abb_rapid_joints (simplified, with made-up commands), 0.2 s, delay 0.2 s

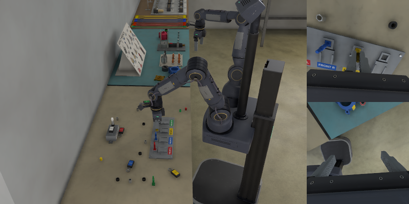R joints -12 3 -27 89 -18 83 -14, 377 -389 246, 0 0 -100, 0 -100 0, 110. L joints 23 17 11 115 -31 48 39, 381 313 47, 0 0 -100, 51 -86 0, 7. Torso joints 497. Base. Camera -231 1576 1177, 37 -74 -57, -90 -43 -3
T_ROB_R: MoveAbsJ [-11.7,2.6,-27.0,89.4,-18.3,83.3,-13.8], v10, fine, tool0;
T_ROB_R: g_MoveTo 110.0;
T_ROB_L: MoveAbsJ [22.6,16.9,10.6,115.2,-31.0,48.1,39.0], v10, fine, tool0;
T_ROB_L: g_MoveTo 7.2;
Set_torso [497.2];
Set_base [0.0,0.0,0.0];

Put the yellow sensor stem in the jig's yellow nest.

T_ROB_L: MoveAbsJ [22.6,16.9,10.6,115.2,-31.0,48.0,39.0], v10, fine, tool0;
T_ROB_L: g_MoveTo 25.2;
